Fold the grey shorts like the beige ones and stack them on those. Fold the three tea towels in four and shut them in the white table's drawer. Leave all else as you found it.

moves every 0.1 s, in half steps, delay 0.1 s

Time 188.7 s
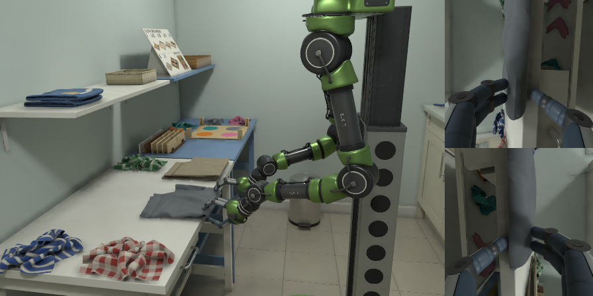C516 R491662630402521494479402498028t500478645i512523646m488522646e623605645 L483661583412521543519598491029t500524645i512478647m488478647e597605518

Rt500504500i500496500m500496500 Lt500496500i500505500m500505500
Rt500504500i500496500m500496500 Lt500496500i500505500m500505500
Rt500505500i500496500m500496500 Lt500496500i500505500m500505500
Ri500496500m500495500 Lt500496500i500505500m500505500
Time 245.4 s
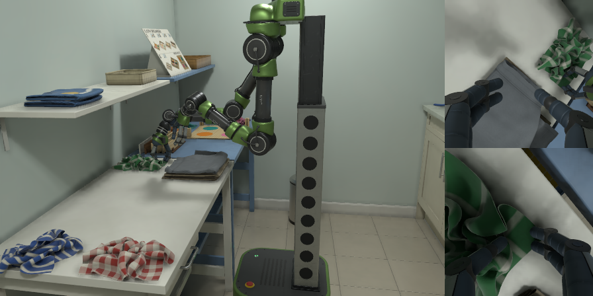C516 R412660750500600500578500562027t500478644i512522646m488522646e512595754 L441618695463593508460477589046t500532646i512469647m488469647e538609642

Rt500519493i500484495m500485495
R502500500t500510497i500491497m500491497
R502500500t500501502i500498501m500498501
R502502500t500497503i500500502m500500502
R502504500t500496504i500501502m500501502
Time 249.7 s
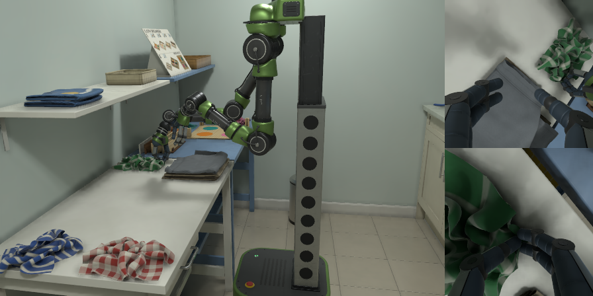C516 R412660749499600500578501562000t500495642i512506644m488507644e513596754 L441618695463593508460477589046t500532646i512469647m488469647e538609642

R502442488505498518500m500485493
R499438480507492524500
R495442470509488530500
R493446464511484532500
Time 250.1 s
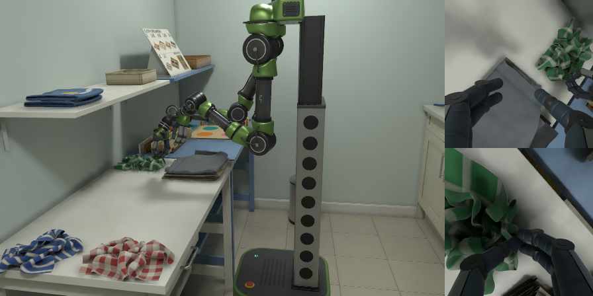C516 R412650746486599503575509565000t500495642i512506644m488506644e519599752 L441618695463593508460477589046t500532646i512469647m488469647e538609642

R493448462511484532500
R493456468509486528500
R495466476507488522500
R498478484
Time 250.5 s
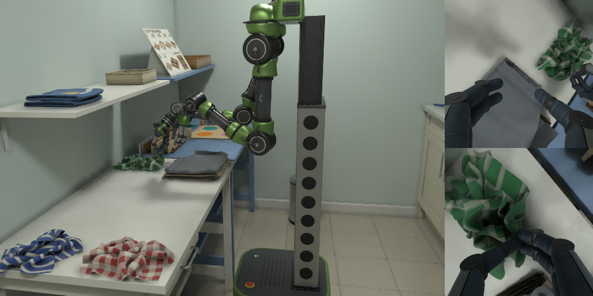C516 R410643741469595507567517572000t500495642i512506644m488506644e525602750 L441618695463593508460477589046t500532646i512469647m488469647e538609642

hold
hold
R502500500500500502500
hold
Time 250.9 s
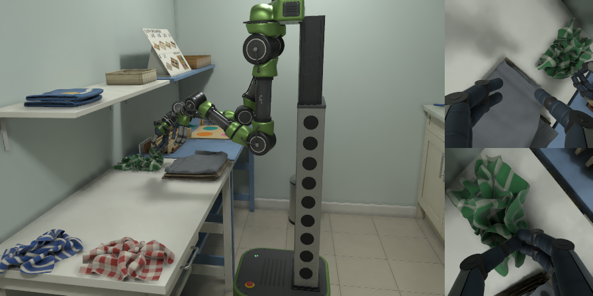C516 R409642740467594507566518573000t500495642i512506644m488506644e526602750 L441618695463593508460477589046t500532646i512469647m488469647e538609642

hold
hold
B500502500
B500508500
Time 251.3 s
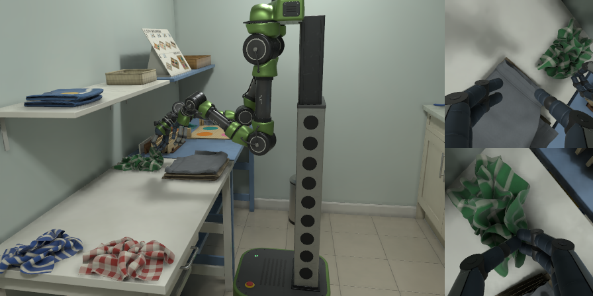C516 R410642740466594507566518573000t500495642i512506644m488506644e526602749 L441618695463593508460477589046t500532646i512469647m488469647e538609641

B500518500
B500530499
B500540499
B500549499
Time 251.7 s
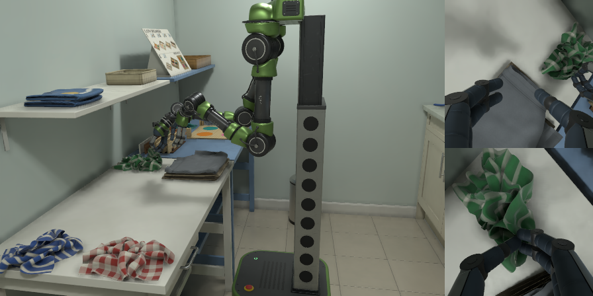C516 R407642730466594507566519573000t500495642i512506644m488506644e524602738 L438618684463593508460477589046t500532646i512469647m488469647e536609630

B500556500
B500561499
B500564499
B500565499
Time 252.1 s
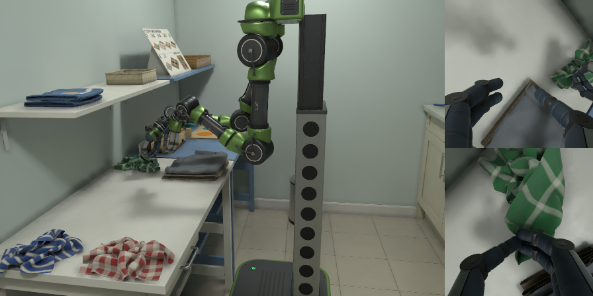C516 R402642704466594507566518573000t500495642i512506644m488506644e519602713 L433618659463593508461477589046t500532646i512469647m488469647e530609605

B500565499
B500563499
B500559499
B500552499
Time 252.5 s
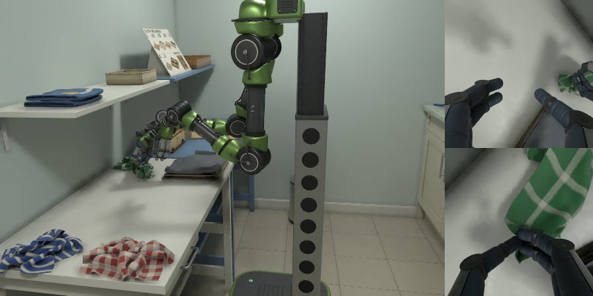C516 R397642677466594507566518573000t500495642i512506644m488506644e513602687 L427618632463593508461476589046t500532646i512469647m488469647e525609578

B500545499
B500536500
B500526500
B500514500
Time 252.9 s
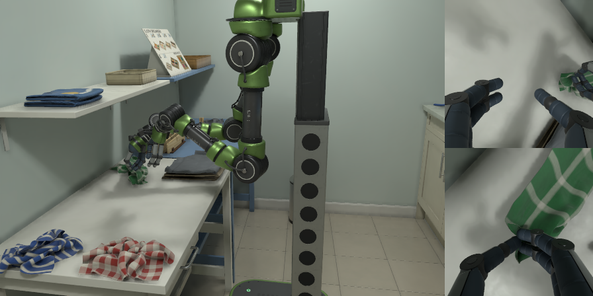C516 R393642662466594508566518573000t500495642i512506644m488506644e510602671 L424618616463593509461476589046t500532646i512469647m488469647e521609563

B499506500
B494508500
B486518499
B477530499
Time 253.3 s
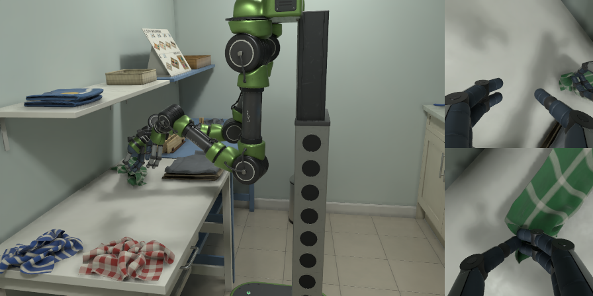C516 R395642659467594506567519572000t500495642i512506644m488506644e512602666 L425618614464593508461477589046t500532646i512469647m488469647e523609558

B470540500
B465546500
B463549500
B463548500
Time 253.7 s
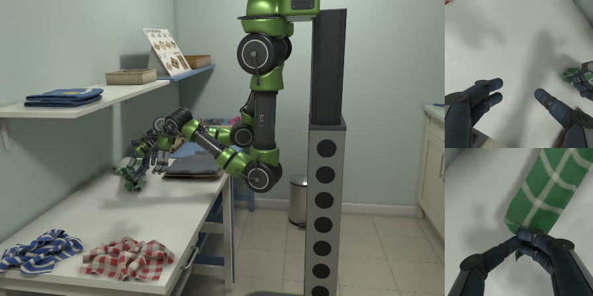C516 R406641635466594508566518573000t500495642i512506644m488506644e522602644 L436618589463593509461476589046t500532646i512469647m488469647e533609536

B465545499
B470539499
B476532500
B483522500
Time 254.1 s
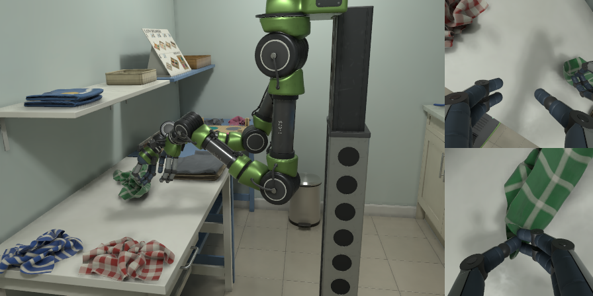C516 R415641616466594508567518572000t500495642i512506644m488506644e531602625 L445618570463593509461476589046t500532646i512469647m488469647e542609517

B492511500
hold
hold
hold
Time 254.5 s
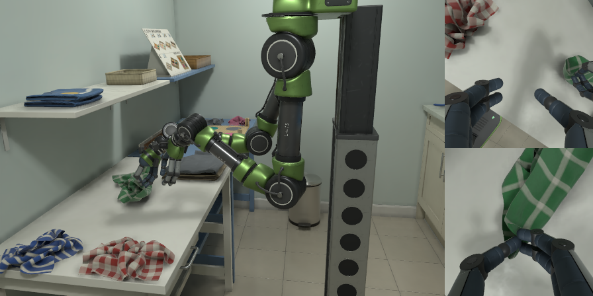C516 R416642614466594507567518572000t500495642i512506644m488506644e532602622 L446618568463593508461477589046t500532646i512469647m488469647e543609514

hold
hold
hold
hold
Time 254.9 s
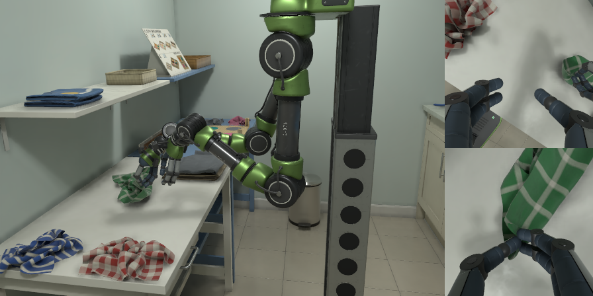C516 R416642613466594507567518572000t500495642i512506644m488506644e533602622 L447618567463593508461477589046t500532646i512469647m488469647e544609513

hold
hold
hold
hold
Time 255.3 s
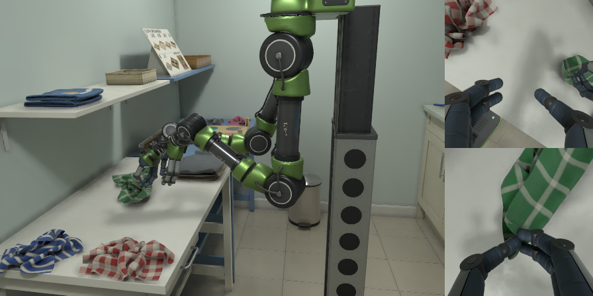C516 R416642614466594507567518572000t500495642i512506644m488506644e532602622 L446618568463593508461477589046t500532646i512469647m488469647e544609513

hold
R504482496502500504500 L500496492504498502500t500506500i500495500m500495500
R506462492502498508500 L498494486510496504500t500508500i500493500m500493500
R510434486504498514500 L495490476518494505500
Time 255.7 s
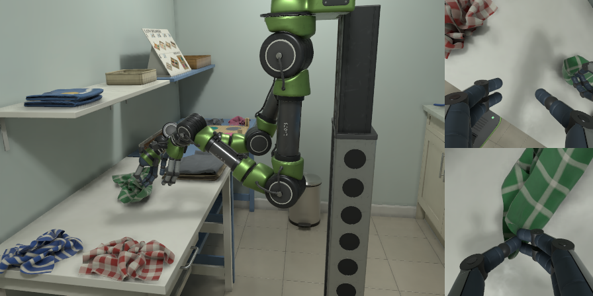C516 R416640613465593508566519573000t500495642i512506644m488506644e533603621 L446618567463592510461475588053t500536646i512466647m488466647e545609513

R513414482505496520500 L493488468522492507500
R517402479507496522500 L493486462526492507500t500501500
R517398477507496522500 L491484462528492509500
R515398480507496522500 L491486462526492509500
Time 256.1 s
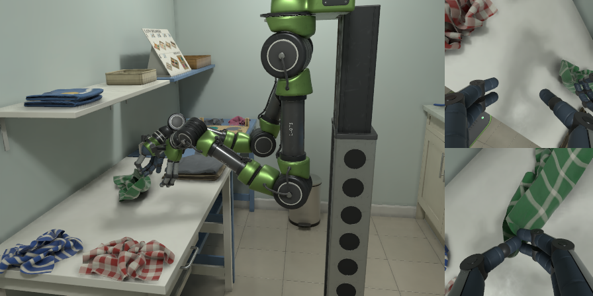C516 R418624610454588510562524575000t500495642i512506644m488506644e538604620 L445615561458588521458461582060t500539646i512462647m488462647e550608511

R515398482507496522500 L491486466524492507500
R514398484507496520500 L491488472522492507500
R514396488507496518500 L493488478520492505500
R514396488507496518500 L495490480518494505500
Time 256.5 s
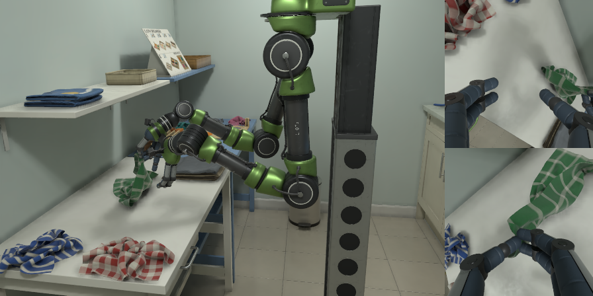C516 R420607607443582512557528577000t500495642i512506644m488506644e539605619 L443613557454583531457448573060t500539646i512462647m488462647e555608511

R516396490509496518500 L495490480518494505500
R516396490509496518500 L495490482518494505500
R514394490507496518500 L495490482518494505500
R514396490506496516500 L493490482518494505500
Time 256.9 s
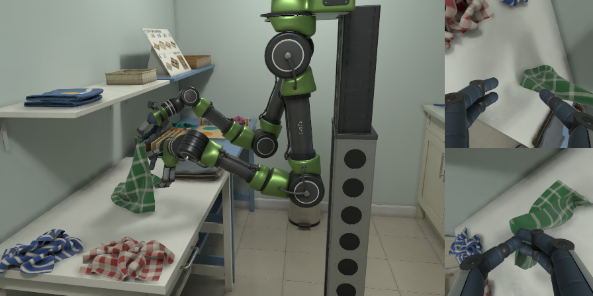C516 R422589605435575514552530580000t500495642i512506644m488506644e537604618 L442612554450578538456439566060t500539646i512462647m488462647e558608512

R514396490506496516500 L493490482518494505500
R516396490506496516500 L493490482518494505500
R516396490508496516500 L495490482518494505500
R514394492508496516500 L497490482516494506500
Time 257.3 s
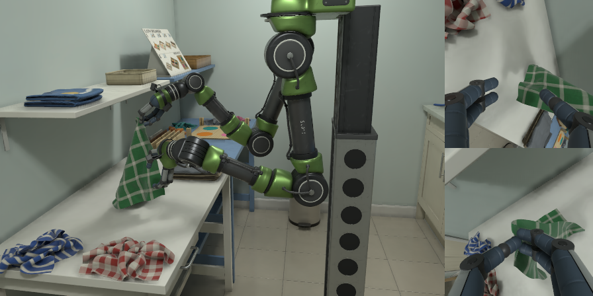C516 R424571603428568515547532582000t500495642i512506644m488506644e531602617 L440610551446572545456431557060t500539646i512462647m488462647e561607513

R514394494506496514500 L498490484514494506500
R512394498506496514500 L498492486512494506500
R512396502506498512500 L498494488512496504500
R512396502506498512500 L498494490512496504500
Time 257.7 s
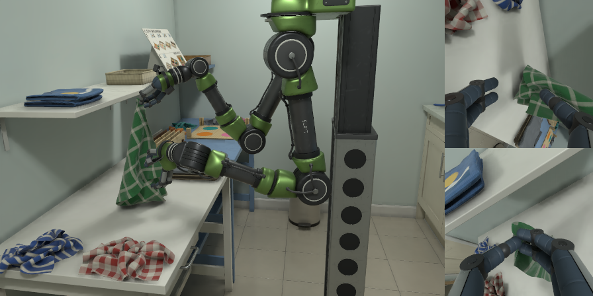C516 R425554603422561516543532585000t500495642i512506644m488506644e523598615 L439609548443566548456425550060t500539646i512462647m488462647e562607514

R512394502506498510500 L500494490512496504500
R512394502506496510500 L500494488512496504500
R512394502508496510500 L500494488512496504500
R514394502508496510500 L500494488512496504500
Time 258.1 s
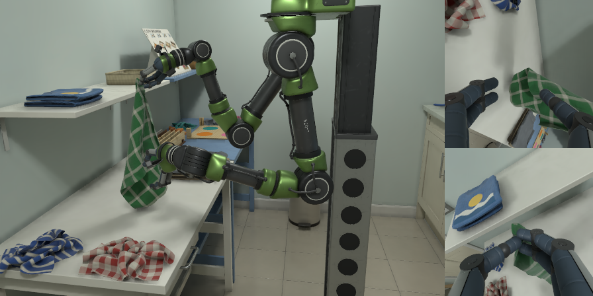C516 R427536603419556517539531587000t500495642i512505644m488506644e511590613 L439608546441562552456421544060t500539646i512462647m488462647e564607515

R514396502506498510500 L500494490512496504500
R512412502506498510500 L500496492510496504500
R508432502 L500496494508498504500
R506458502
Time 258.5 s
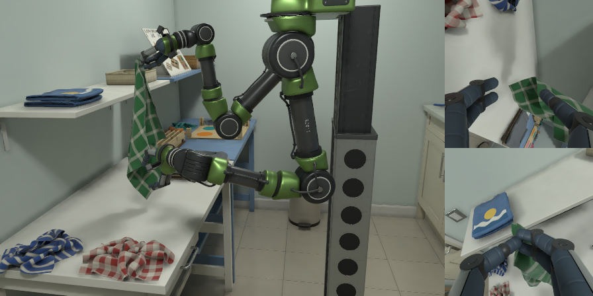C516 R428521603416551518537530588000t500495642i512505644m488506644e501581611 L438607545438557554457418538060t500539646i512462647m488462647e565606515

hold
R504492500500500502500
hold
hold
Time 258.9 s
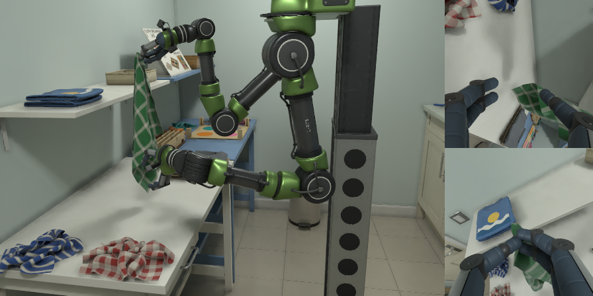C516 R429518603415550518536530588000t500495642i512505644m488506644e499579611 L438607545438556555458417537060t500539646i512462647m488462647e565606516

hold
hold
hold
hold
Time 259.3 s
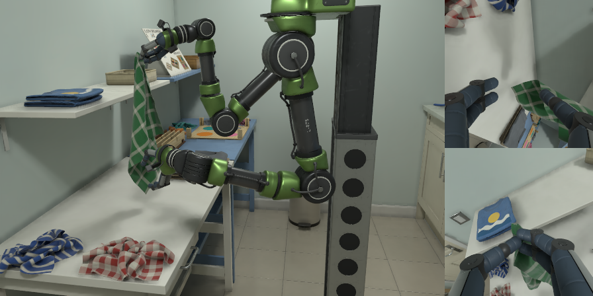C516 R429518603415550518536530588000t500495642i512505644m488506644e499580611 L438607545438556555458417537060t500539646i512462647m488462647e565606516

hold
hold
hold
hold
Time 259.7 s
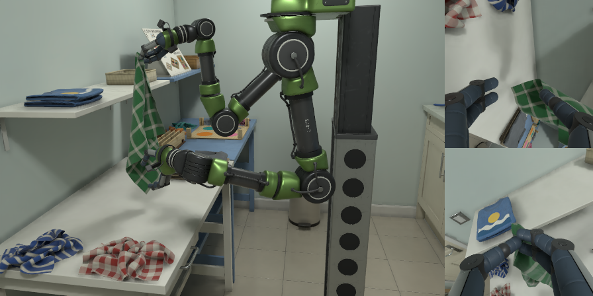C516 R429518603415550518536530588000t500495642i512505644m488506644e499580611 L438607545438556555458417537060t500539646i512462647m488462647e565606516

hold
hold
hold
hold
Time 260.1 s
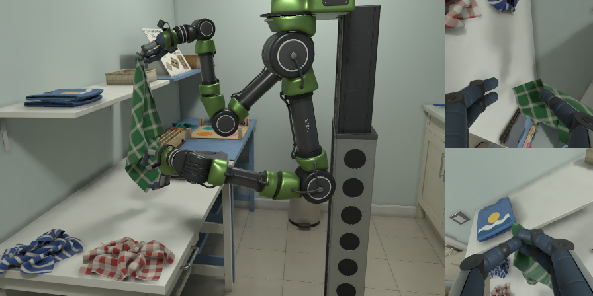C516 R429518603415550518536530588000t500495642i512505644m488506644e499580611 L438607545438556555458417537060t500539646i512462647m488462647e565606516

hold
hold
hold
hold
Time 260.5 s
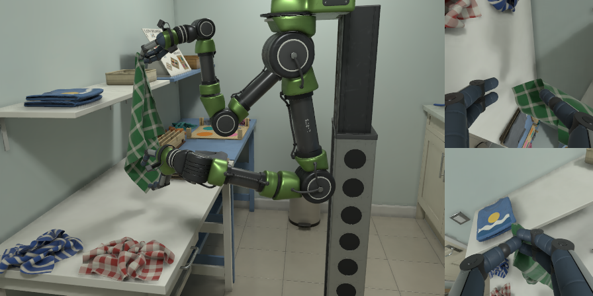C516 R429518603415550518536530588000t500495642i512505644m488506644e499580611 L438607545438556555458417537060t500539646i512462647m488462647e565606516

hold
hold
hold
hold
